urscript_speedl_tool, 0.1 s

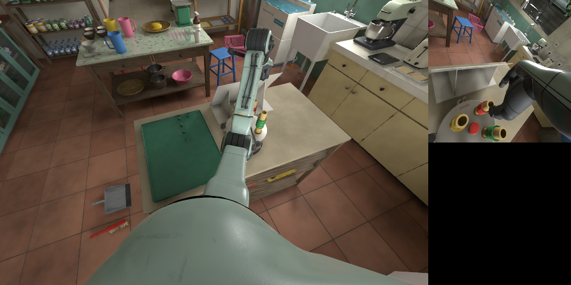R 187 452 669, 0 100 1, 53 -1 85, 38, tips 19 17 149, 20 96 150, 8 52 90, -13 49 80. Base. Head -9 54. Camera 1584, 0 81 59, 100 0 0

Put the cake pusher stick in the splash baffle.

halt
